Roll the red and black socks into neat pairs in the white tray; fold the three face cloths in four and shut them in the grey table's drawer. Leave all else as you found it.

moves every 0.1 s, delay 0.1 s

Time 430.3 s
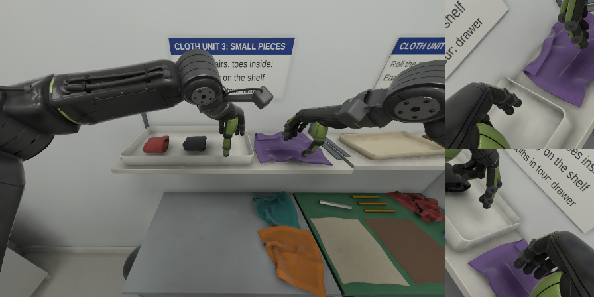C532 R552552338489597523459474587051t515514624i521579625m504580625r488581621l472583610e625547270 L509553344505599513458514410096t515508624i523395624m506397626r490460575l479462575e421520297 E500532

Ll500500488
Lr500500497l501500497
Lr500500498l500500498
Rt500498500i500503500m500501500r500499500
Rt500490501i501511501m500507501r500489498l501494500 Ll500500498
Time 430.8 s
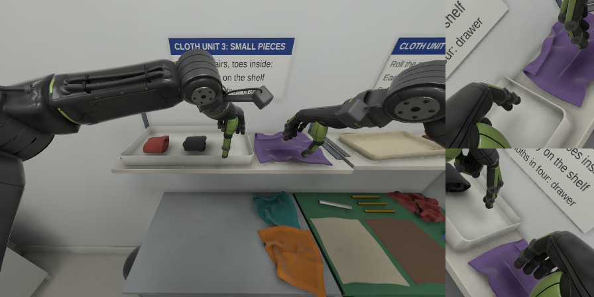C532 R552552338489597523459474587051t515514624i521580625m504580625r488580621l472583610e625547270 L509553344505599513458514410096t515512623i524394624m506394625r490460566l479461561e421520297 E500532

Rt501485501i502520500m501517501r501467479l504473493 Ll500500498
Rt500479499i502521499m502522500r502462459l507457473
Rt500484498i502512499m502519499r503475453l506465456
Rt500489498i501505499r502491469l502485461
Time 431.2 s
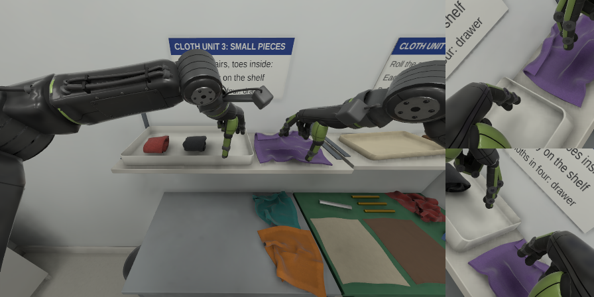C532 R552552338489597523459474587094t515493624i523603625m506602626r490541583l479540584e625547270 L509553344505599513458514410096t515513623i524394624m506394625r490460566l478461560e421520297 E500532

Ri501503499l500498479
Ri500503499r500500497l500501492
Rt500499500r500500495l500500496
R501499499t500501500i500498501m500499500 L501499498501500499500t500498501i500503501m500501500
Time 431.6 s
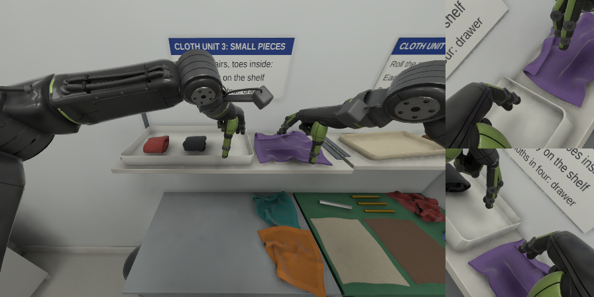C532 R552552338489597523459474587096t515488623i524606624m506606625r490540569l479539561e625547270 L509553344505599513458514410096t515512623i524394624m506394625r490460566l478461560e421520297 E500532

R507499499502501501500t500507502i500494502m500497501l500500497 L509499497503499498500t500493502i500505502m500503501r500500499l501500499e506496500
R514500499503501501500t500502501i500498501m501500500l501500499 L516500496505499497500t500499500i500503501m501500500r500499500l501500500
R519501498504501502500t500508502i500498501m500496500 L519500495507499497500t500494501i500505501m500504500
R519501499504501502500t500501500i500498500 L518500495507499497500t500498500i500503500r500500501
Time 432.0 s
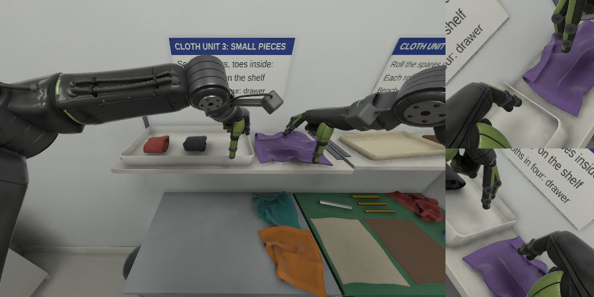C532 R558553338487595528461469587094t515493625i524602626m507603626r490540566l479539559e628549265 L516553343509597521460523411093t515507624i523402627m506397626r490459566l479461559e425519297 E500532

R518502499504502502500t500502500m500496500 L518501496507498496500i500500499m500504499
R518502500504502502500t500502501i500501500m500499500 L517502496507498496500t500497500i501497498m500504500
R519502500505502501500t500499500 L516503496508498496500i501496498m500504500
R519503499505502501500t500502500i500496500m500496500 L517504496509498496500t500496500m500505500
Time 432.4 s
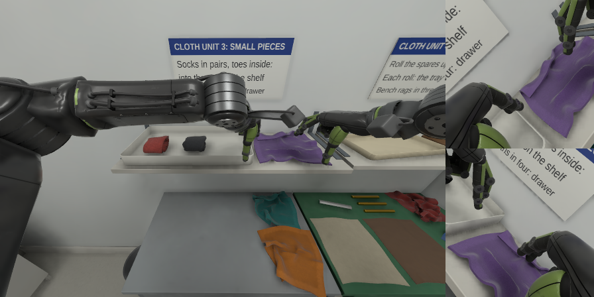C532 R566554339486593534464464586091t515495625i524602625m506601626r490540566l479539559e631552256 L523554342513594530464533413086t515504624i524405627m506401625r490460566l479461560e430519299 E500532

R520504499505502502500i500496500 L517507496509498496500i500496498m500504500e517499503
R520504499504502502500i500497500m500496500 L516509497510498497500t500496500i500494498m500501500r500500499
R519505499504502502500t500501500i500499500m500501500 L515511497510498497500t500499500i500492498m500501500r499500500
R518505499505502502500t500504501m500498500 L512515498508498496500t500498500i500503498m500503500r499500500
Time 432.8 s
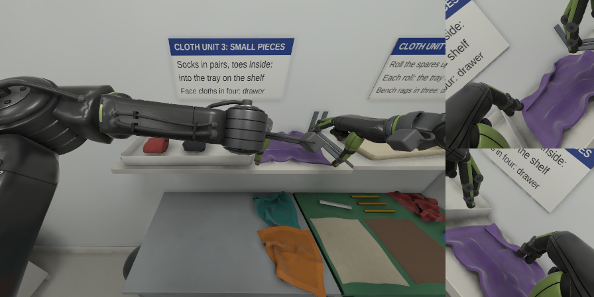C532 R575556339484590540467457584086t515496625i524598626m506597626r490540566l479539559e634555246 L531558342516588544468547418082t515500624i523403627m506404625r490460566l479461560e437519301 E500532

R518506499505502501500t500503500i500497500m500497500 L508517498507499497500t500495501i500496499r500500499
R518507499504502501500t500503500i500499500m500497500 L505519498507500497500t500499500i500496499m500501500r501500500
R518508499504503502500t500497499i500501500m500499500 L501519498506500498500t500499500i500501499m500502500
R517509499505503502500t500498500 L499520498504500498500i500509499e506510505
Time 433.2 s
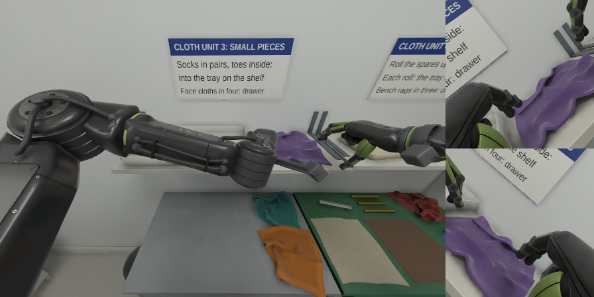C532 R583559340484587547471451582081t515500625i524596626m506595626r490540566l479539559e635556236 L534566342520583553471556422080t515498625i523400626m506407625r491460566l479461560e441525304 E500532

R514512499505502501500t500504500i500498500m500497500 L498520499503500499500t500497500i501500500m500503500
R511515500505501501500t500504500 L498517500t499500500i500495500m500501500r499500500
R505518500505501501500 L499510500501500500500t500499500i500502500m500501500
R500520500504500502500i500497500 Lt500494500i499509500m500503500r500500499l500500499
